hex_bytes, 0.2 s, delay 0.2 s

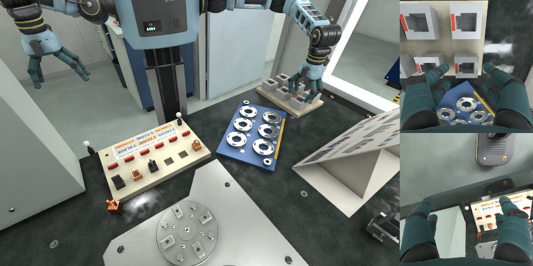R -424 296 536, 0 100 0, 96 0 29, 112, tips 19 -66 131, 19 66 131, -19 66 131, -19 -66 131. L 403 462 672, 0 100 0, 52 0 -86, 60, tips 19 38 131, 19 -38 131, -19 -38 131, -19 38 131. Base. Camera 548, -2 71 70, 100 2 0

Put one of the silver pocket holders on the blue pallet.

8008008008008008000008008008008008008008008008008008008008187FB8BA8018007EE767800800800800800800800800800800800800800800800
